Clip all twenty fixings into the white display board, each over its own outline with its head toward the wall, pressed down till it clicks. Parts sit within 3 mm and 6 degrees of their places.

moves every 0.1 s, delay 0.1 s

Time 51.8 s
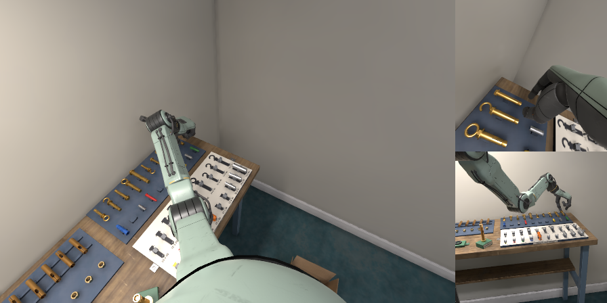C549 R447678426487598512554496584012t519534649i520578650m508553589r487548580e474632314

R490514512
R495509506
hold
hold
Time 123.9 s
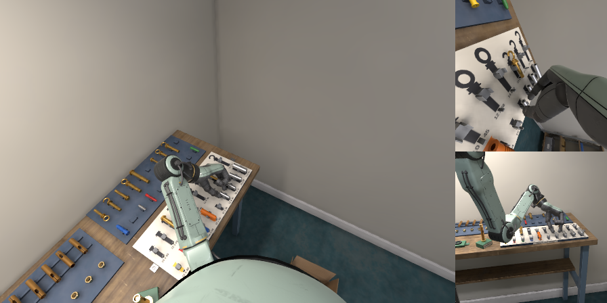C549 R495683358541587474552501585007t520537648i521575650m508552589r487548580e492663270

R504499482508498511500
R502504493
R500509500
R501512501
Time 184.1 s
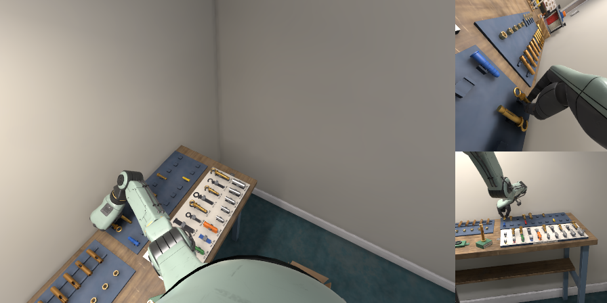C549 R382715341467592521438495421000t519543649i522566650m508552580r487549571e469650288

R518488499499519500500m500501497r500501497
R520489500499521500500
R523489501500525500500
R527490501500529500500m500501499r500502499
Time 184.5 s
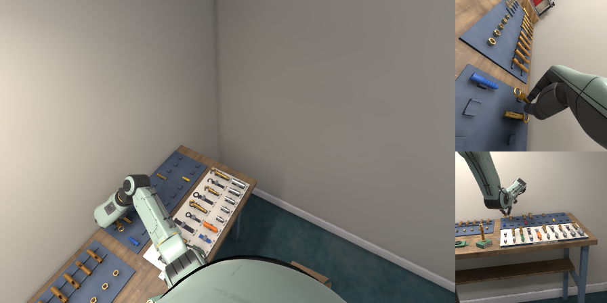C549 R391709342475592529417495444000t519543649i522566650m508553576r487550568e480659275

R529491501500531500500
R530492501500532500500
R529494501500532500500
R529496502500533499500
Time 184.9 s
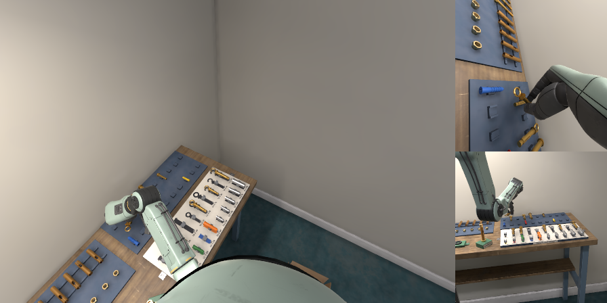C549 R404705343491593536401494488000t519543649i522566650m508554576r487552567e491665260

R529497502500532499500
R528497502500531500500
R528498503500531500500
R529498503500532499500
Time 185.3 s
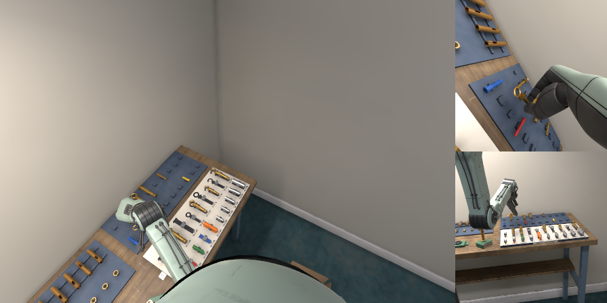C549 R418704343508593536407494536000t519543649i522566650m508554576r487552567e498667251

R529499503500532499500
R529500504500533499500
R530501504500533499500
R531501504500533499500
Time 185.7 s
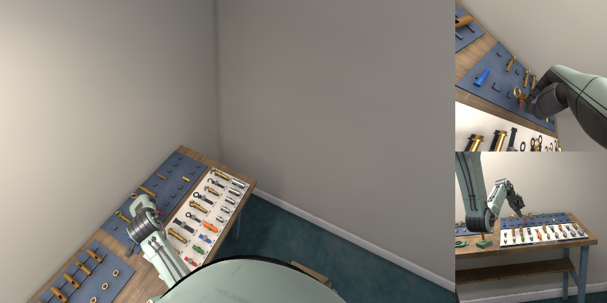C549 R431703344523593527435494576000t519543649i522566650m508554576r487552567e499667248

R531502504500533499500
R531503505499533499500
R531504505499533499500
R531504505500533499500
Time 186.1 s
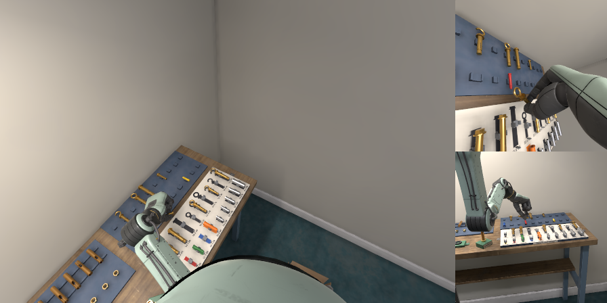C549 R446704346532594512480495598000t519543649i522566650m508554576r487552567e496667251

R532506504500533499500
R532507504499533499500
R530509504499531499500
R526511504499527499500
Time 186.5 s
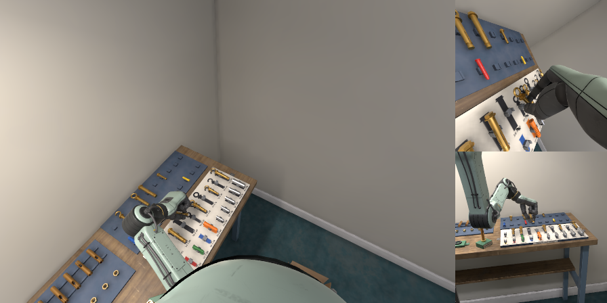C549 R460706347533594495529495595000t519543649i522566650m508554576r487552567e492666257

R520513503499520499500
R513514502499513499500
R506509501500507499500
R502503500
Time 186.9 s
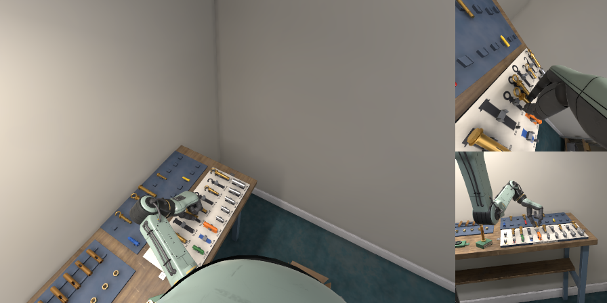C549 R467712347531594485554495584000t519543649i522566650m508554576r487552567e490665260

hold
hold
R500507500499501500500
R501514500499502500500t502510497i502490497
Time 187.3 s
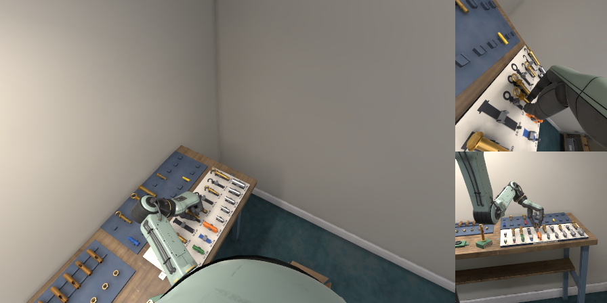C549 R468713347531594485555495583000t519543649i522566650m508554576r487552567e490665261

R501514500500502500500t501503499i501497499
R500509500t500501500i500499500
R500505500t500501500
Rt500501500i500499500
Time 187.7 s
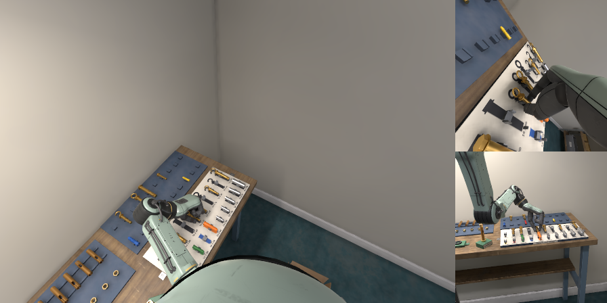C549 R468718347531594484557495582000t519542649i522568651m508554576r487552567e490665261

R501501499t500500499i500500499
Rt500498499i500502499
Rt500495500i499506499m500500502r500499502
Rt500494500i499507499r500498506
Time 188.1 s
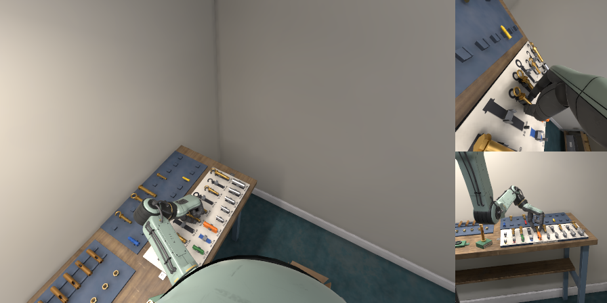C549 R468718347531594484557495582003t519540648i522570650m508554576r487552568e490665261

Rt500497500i499505500m500498508r500499506
Rt501501500i500501500m500496507r500499507
Rm500499508r500499506
Ri500499500m500501506r500498505
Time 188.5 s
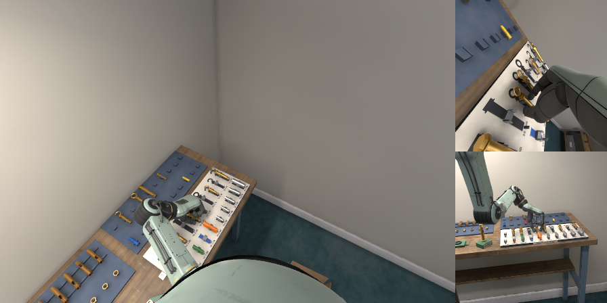C549 R468718347531594484557495582006t519538649i521574650m508551585r487550577e490665261

Rt500501500r500499503
Rm500500503
R500498500
R499489500499499500500
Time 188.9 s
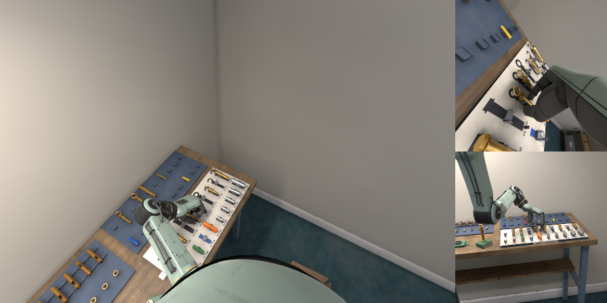C549 R468718347531594484557495582005t520539649i521574650m508552589r487549579e490665261

R497482499498497501500
R489485496497495502500
R482494493497495502500
R485501495498497501500
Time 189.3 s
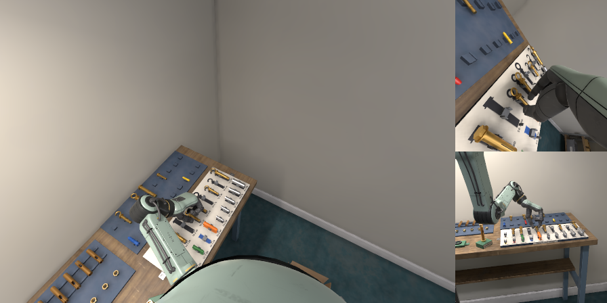C549 R463712345530594483551499586005t520539649i521574650m508552590r487549579e489665261

R494505499
R501508500
R503511500
R504513499
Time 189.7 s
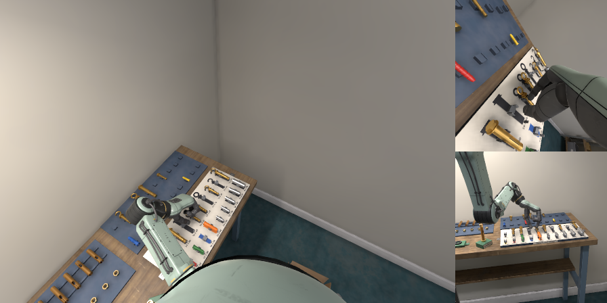C549 R462714346530594483551499586004t520539649i521572649m508552590r487549579e488665261

R504516498i500502501
R503517497i499503502
Ri499505503
Ri499506503
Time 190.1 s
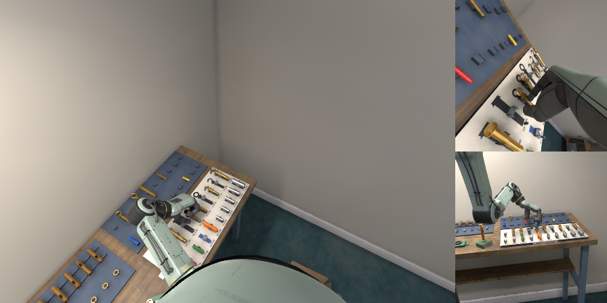C549 R462714347530594485551497586003t520539649i522570649m508552590r487549579e488665262

Ri499507503
R502515497i499508502
R502503497i499509502
R501489498497500501500t500499500i499511502
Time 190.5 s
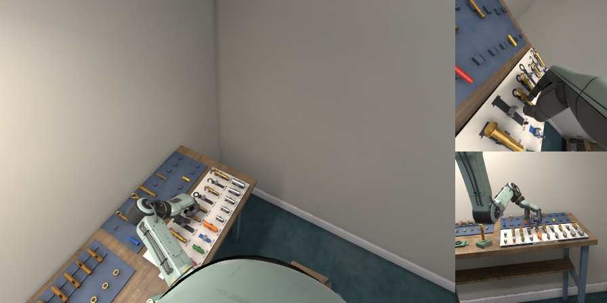C549 R462714346530594484551498586004t520539649i521573650m508552590r487549579e489665261

R491479507500500504500t500495500i498512501
R477475515504501507500i499503499
R464481523506501509500i500499499
R454489529508501512500i500497499
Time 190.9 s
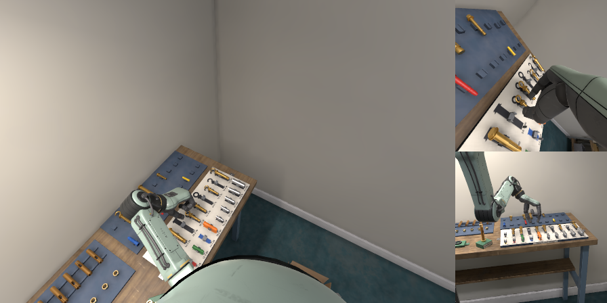C549 R453705352521597489551499586013t519534649i520581650m508552590r487549579e484663266

R449495533509501513500i500498500
R449499533510501513500
R450502532510500513500
R452505530510500514500
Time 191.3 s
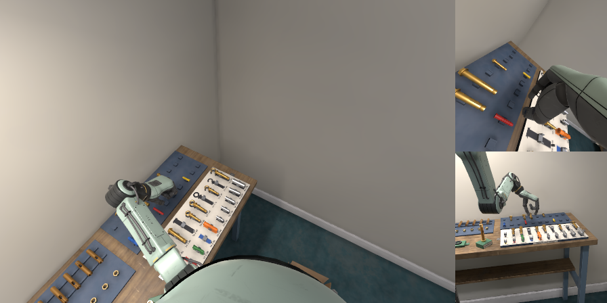C549 R430704366503600502553497585012t519534649i520579650m508552590r487549579e475658274

R455510528509500513500
R461514524508500511500
R473516517506500507500
R486516509504500504500
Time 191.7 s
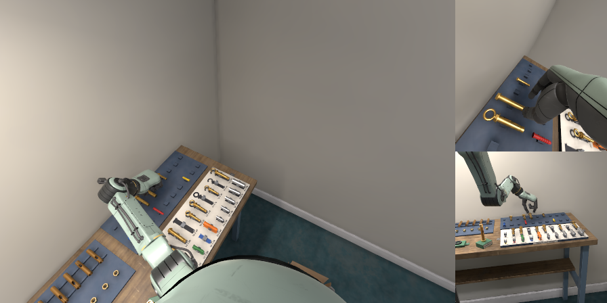C549 R413710377488599513554496584012t519534649i520579650m508552590r487549579e467653280

R495510503
R499503500501500502500
R500501500501500501500
hold
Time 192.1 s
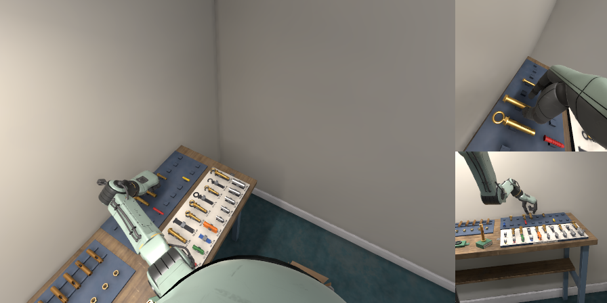C549 R411712379486598515554495584012t519534649i520579650m508552590r487549579e467652281

hold
hold
R501507499
R501513499
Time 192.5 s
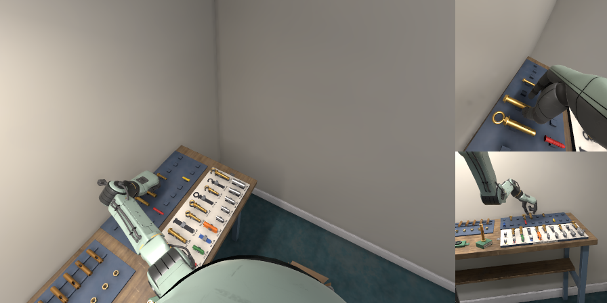C549 R412714379486598515554495584012t519534649i520579650m508552590r487549579e467652281

R501514500
R500512500t500501500i500497500
R500508500t500504500i501494500
R500504500i501493500
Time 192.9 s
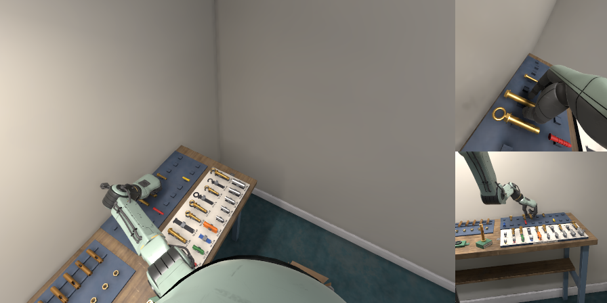C549 R412719378486598515554495584010t520535649i521576651m508552590r487549579e466652281

Rt500504500i501493500
Rt500504500i501494500
Rt500504500i501493499
Rt500500499i500497499
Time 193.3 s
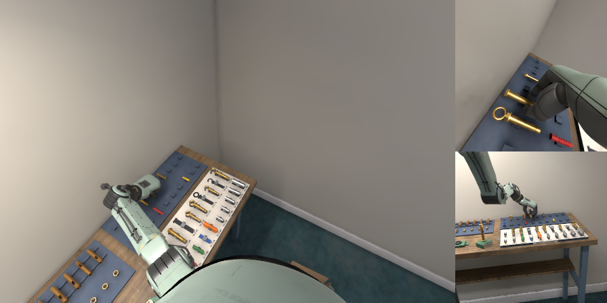C549 R412719379486598515554495584003t520539649i522570651m508552590r487549579e466652281

Rt500506498i501492497m500500498r500500499
Rt501512496i502487495m500499496r500500496
Rt501515496i503484494
Rm500500496r500500496
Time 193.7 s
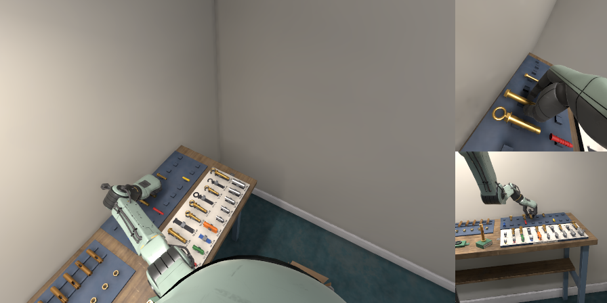C549 R412719379486598515554495584001t520540648i522569650m508551586r487549576e466652281

R501498499m500500496r500500497
R503489497m500500496r500500497
R507479493m500500496r500501497
R515475487500500501500
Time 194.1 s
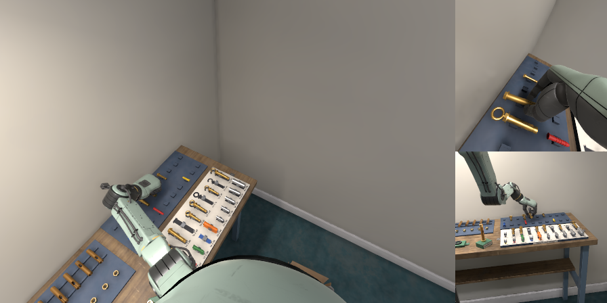C549 R413715377486598515554495584001t519540648i522569650m508552581r487549572e469654279

R524477480t503514496i502485495m500500496r500501497
R529480476501500501500
R534484472501500502500m500501497r500501497
R539488468501500502500
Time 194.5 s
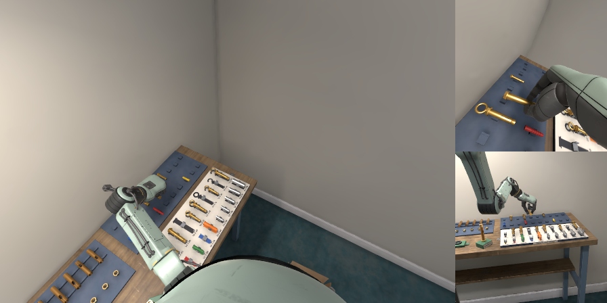C549 R425706367484597516554495584001t519540648i522569650m509552577r487550569e481661267

R542493465501500502500
R543497463501501502500m500502499r500501499
R544501463
R543506464501500501500
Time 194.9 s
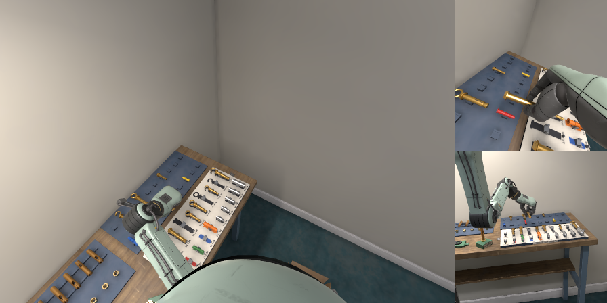C549 R443704351481597518554495584003t519540648i522569650m509554576r487551567e498667250

R539512467501500502500
R532515473
R521516483
R510515491500500500500
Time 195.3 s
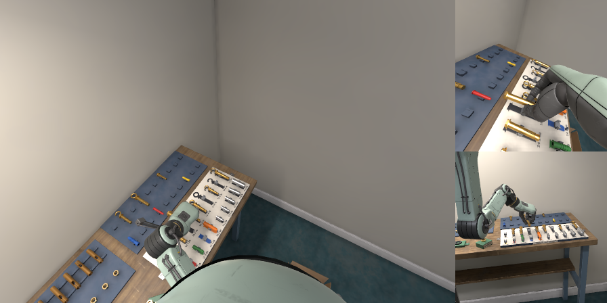C549 R457710339479596519554496584003t519540648i522569650m509554576r487552567e510667235

R503510497
hold
hold
hold
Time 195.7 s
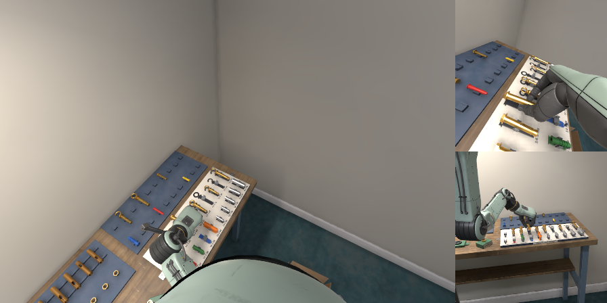C549 R458712338479596519554496584003t519540648i522569650m509554576r487552567e512667234

R501506500500502500500
R501513501500504500500t503511497i502489496
R501513501t501504499i501496499
R501508501t500501500i500499500
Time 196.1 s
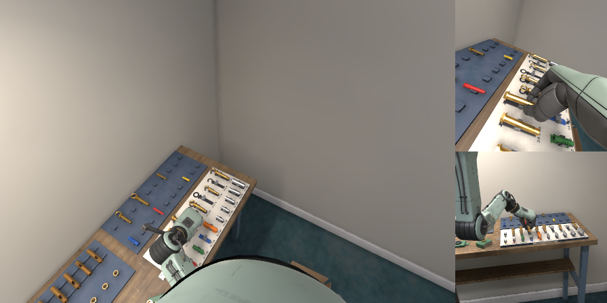C549 R458717339480596519557496582003t519539648i522569650m509554576r487552567e511667234

R501504500i500499500
R501502499t500501500i500499500
Rt500500499i500499499
Rt500498499i500501499
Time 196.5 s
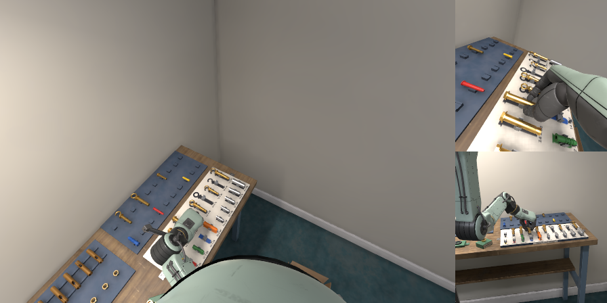C549 R459718339480596519557496582005t519538649i522570651m509554576r487552567e511667234

Rt500495500i499505499
Rt500495500
Rt500497500i499505500m500500502r500499502
Rt500501500m500498505r500499506
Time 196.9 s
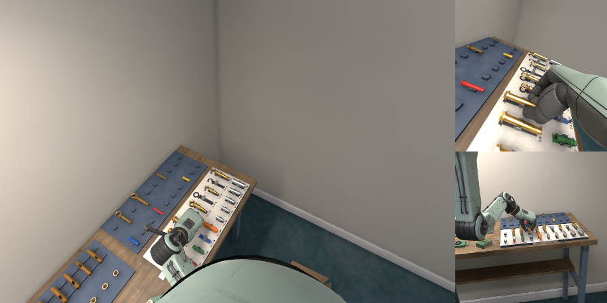C549 R459718339480596519557496582012t519533648i521575650m509554576r487551568e511667234

Rm500498509r500499506
Rm500499505r500499507
Rr500499506
Rm499500503r500498505
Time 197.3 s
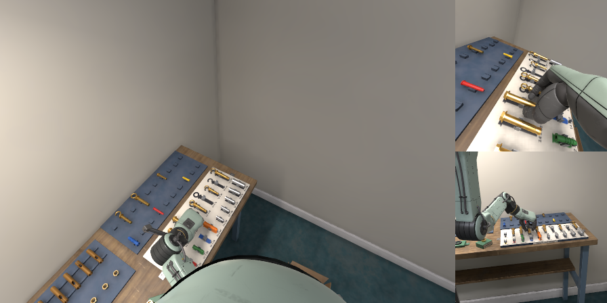C549 R459718339480596519557496582011t519535648i521577650m509553583r487549576e511667234

R500498500m499500503r500499503
R499488501496499497500
R496480501490497493500m500500503
R487483497484495489500
